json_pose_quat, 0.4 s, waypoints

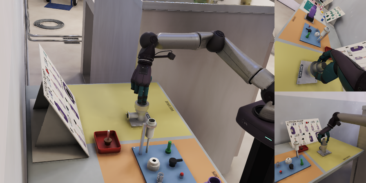R 534 -288 108, 0 0 -100, 69 73 0, 35, tips 15 22 124, 23 72 125, 5 72 125, -10 43 56, -22 42 50. Base. Camera 1341 668 821, -55 -68 -48, -81 57 11
{"arm": {"position": [0.534, -0.288, 0.108], "rotation": [0.001, 0.369, 0.929, -0.002], "gripper": 0.035, "thumb": [0.015, 0.022, 0.124], "index": [0.023, 0.072, 0.125], "middle": [0.005, 0.072, 0.125], "ring": [-0.010, 0.043, 0.056], "little": [-0.022, 0.042, 0.050]}, "base": [0.000, 0.000, 0.000]}

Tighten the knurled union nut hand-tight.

{"arm": {"rotation": [-0.003, 0.371, 0.929, 0.000], "gripper": 0.052, "thumb": [0.015, 0.014, 0.124], "index": [0.023, 0.080, 0.125], "middle": [0.007, 0.080, 0.125], "ring": [-0.010, 0.041, 0.063], "little": [-0.022, 0.041, 0.056]}, "base": [0.000, -0.001, 0.000]}
